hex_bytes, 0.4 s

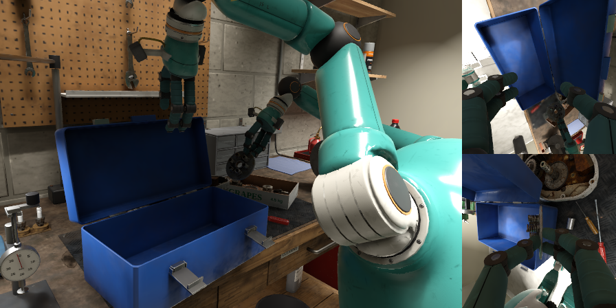R 59 212 936, -52 80 -30, 44 55 71, 0, tips 0 -5 144, 12 11 146, -12 9 146. L -111 72 610, -20 90 38, -43 -43 79, 60, tips 0 39 146, 12 -38 147, -12 -37 147. Camera 446, 1 23 97, 100 -5 0

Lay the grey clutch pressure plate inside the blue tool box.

6664F9AC392E7AA8FFFFF8008008008008008008008008007FE80180080080080185C800800800800800800800800800
